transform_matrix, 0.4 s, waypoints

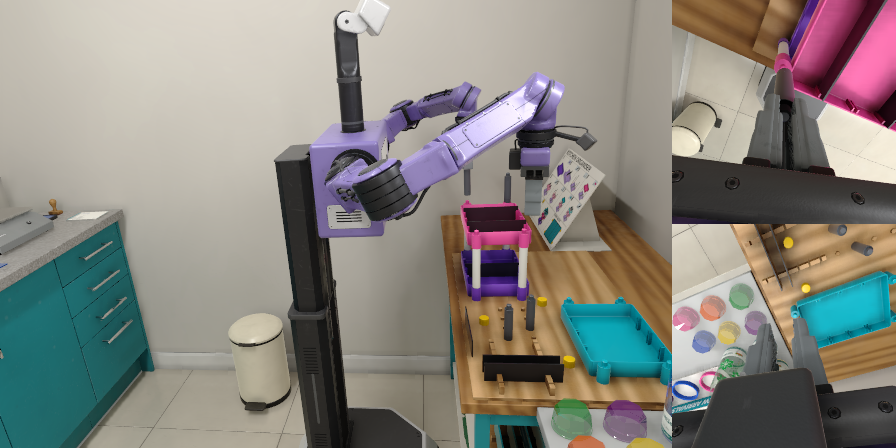R 440 -359 1217, 0 0 -100, 19 98 0, 18. L 367 254 1157, 0 0 -100, 24 -97 0, 11. Base. Camera 232 -1342 1550, -17 93 -33, 98 15 -9
right matrix: -0.982 0.191 -0.003 0.440 0.191 0.982 0.004 -0.359 0.004 0.003 -1.000 1.217; gripper: 0.018
left matrix: 0.971 0.238 0.004 0.367 0.238 -0.971 0.000 0.254 0.004 0.001 -1.000 1.157; gripper: 0.011
base: 0.000 0.000 0.000

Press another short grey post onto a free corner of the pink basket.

right matrix: -0.982 0.191 -0.005 0.440 0.191 0.982 0.004 -0.360 0.005 0.003 -1.000 1.217
left matrix: 0.971 0.238 0.003 0.368 0.238 -0.971 0.003 0.254 0.003 -0.002 -1.000 1.151; gripper: 0.000
